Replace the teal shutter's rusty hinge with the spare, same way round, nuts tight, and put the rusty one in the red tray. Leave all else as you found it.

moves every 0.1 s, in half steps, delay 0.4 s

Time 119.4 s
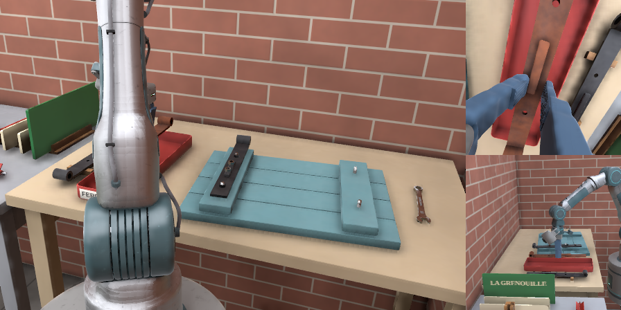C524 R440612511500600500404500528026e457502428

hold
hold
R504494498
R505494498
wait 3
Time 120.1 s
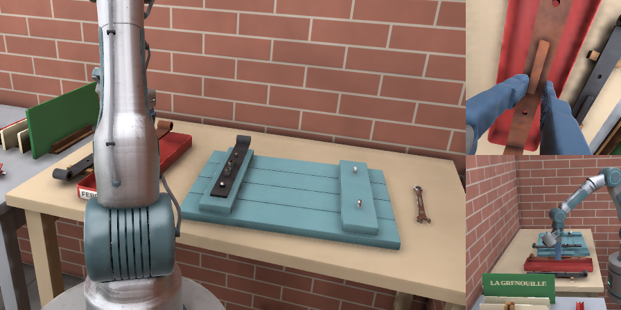C524 R440614512500600500404500528026e457503429

R500502496
R501510493499502498500
R503524492
R504534494
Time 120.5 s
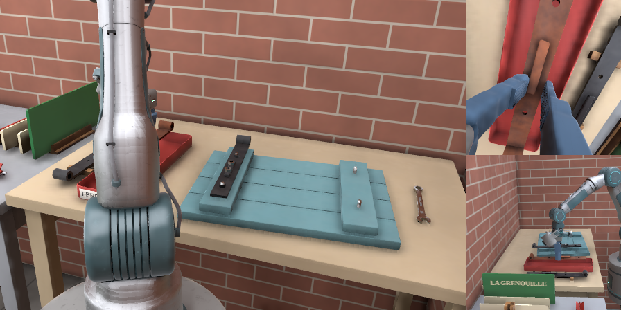C524 R440614512500600500404500528026e457502429

R504536494502502499500
R501532497
R501522497
R501516497
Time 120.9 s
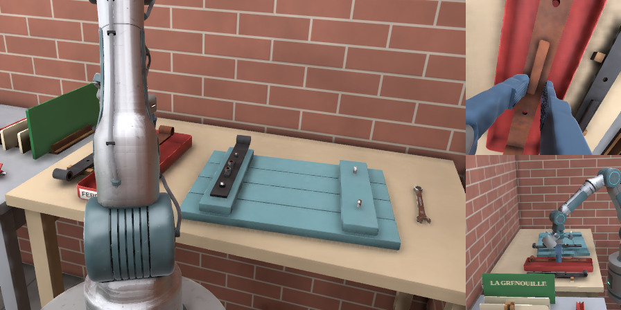C524 R440619511500600500404500529026e457503431

R501508497
R502504499
hold
hold
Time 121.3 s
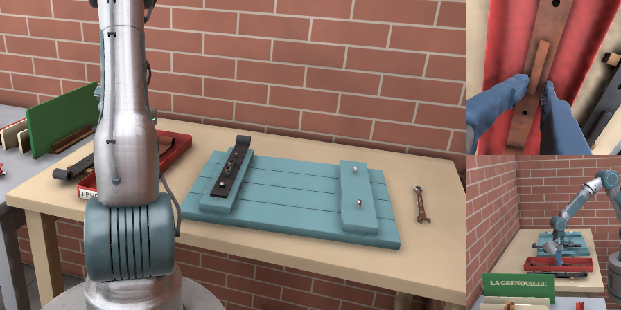C524 R440626511500600500405500530026e456505434

R502506499500500500510
R502506499500500500506
hold
R503506497
R500502496
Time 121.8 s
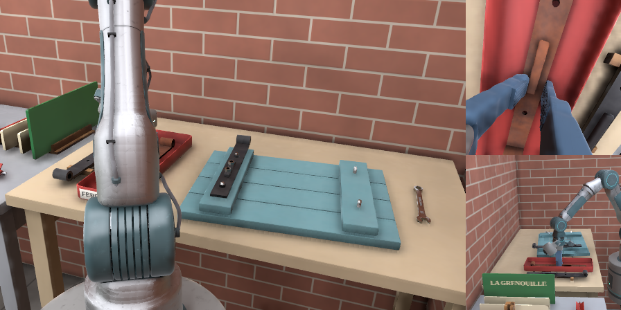C524 R440627511500600500405500530026e456505435

R497496497
R495486498
R497472499
R497452499
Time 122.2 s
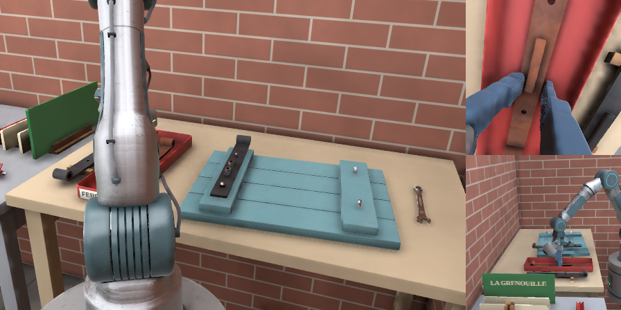C524 R441627511501600500405501530032e456506435

R496432500
R477420508
R450424520498498501500
R421446533
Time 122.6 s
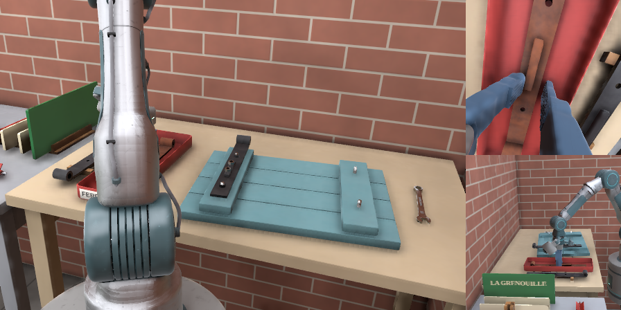C524 R440624511501600500405501530032e456505434

R404474541
R402500541500498500500
R410518538
R432532528
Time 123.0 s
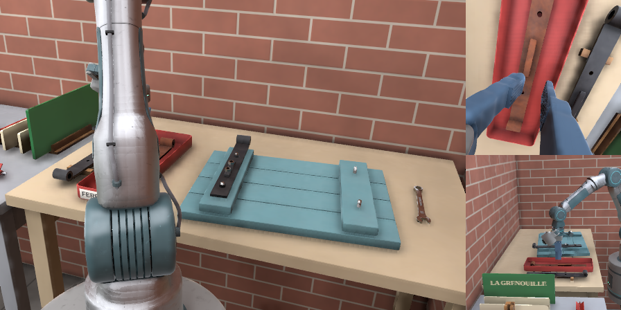C524 R435609513500600500404500529032e455503430

R459544516
R484542507
R496530502
R499514498
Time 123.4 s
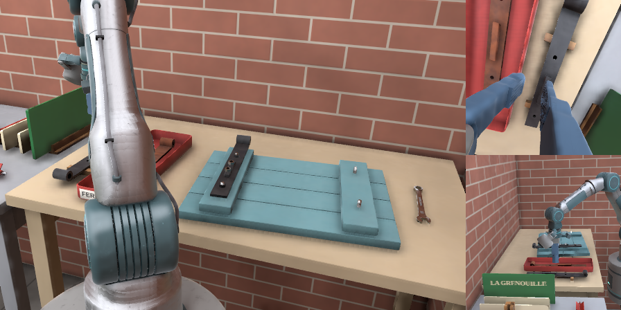C524 R415608522501600500404501528032e446509438

R501504497
hold
hold
hold
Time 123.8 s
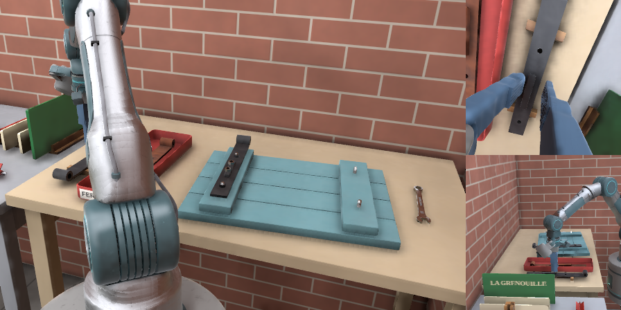C524 R409617524501600499404501528032e442514443

R504508498
R506520499501502502500
R506524499
R504520498500502500500
R501514497
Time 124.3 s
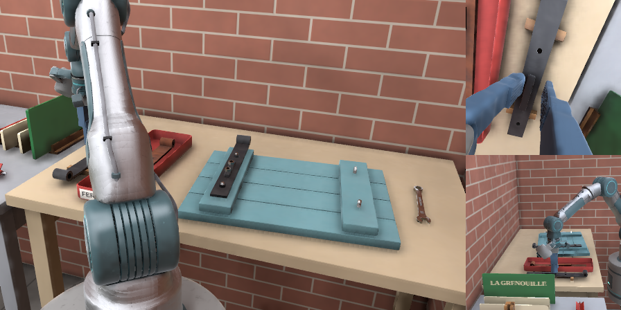C524 R409617524500600500404500528032e442514443

R501512497
R503508497
R505506496
R505504496
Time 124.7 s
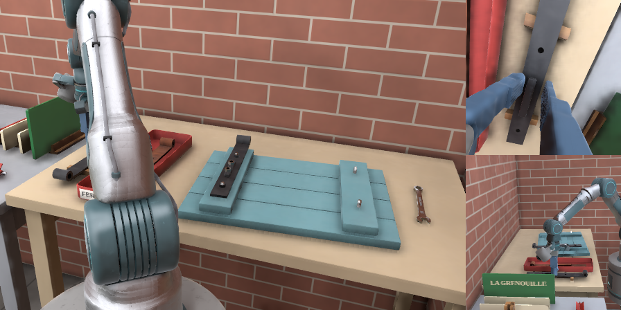C524 R410622524500600500404500529032e442515445

R503504497500500500503
R503504497500500500488
hold
hold
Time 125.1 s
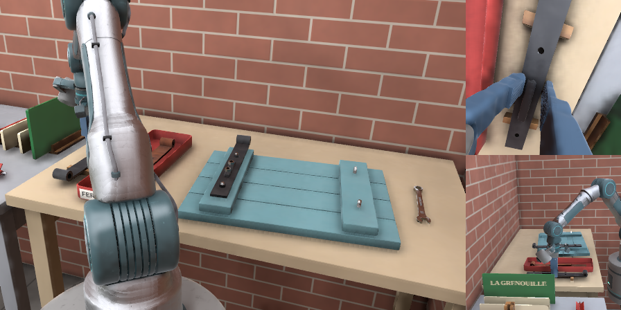C524 R410624524500600500404500530031e442516445

hold
hold
R501502497501500502492
hold
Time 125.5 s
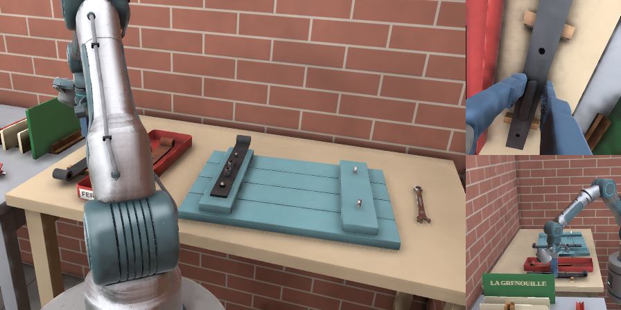C524 R410625524501600500405501530026e442516446

hold
R501498497
R501492497
R501484497
R501476497
R501468497
R501462497
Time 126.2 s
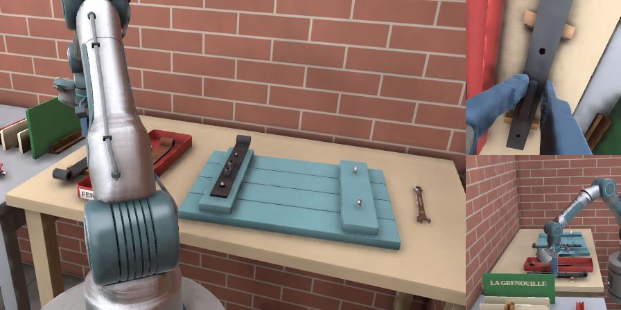C524 R410625524500600500405500530026e442515445

R505438496
R513418494500506500500
R541416488500520500500
R572432479497536499500
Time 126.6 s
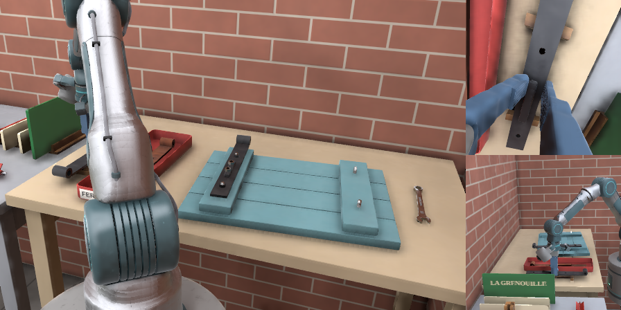C524 R410622524500600501405500530026e442514444

R595456473497546499500
R605478471500550500500
R609492469499552498500
R609494469499554498500
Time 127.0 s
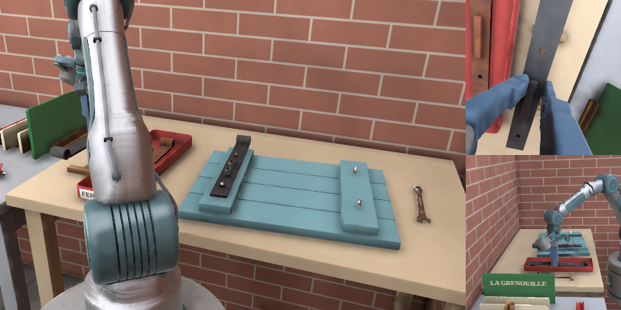C524 R414608523500600501407499536026e446510439

R609494469497554499500
R611494468497554499500
R611494468497554499500
R609496469499554498500
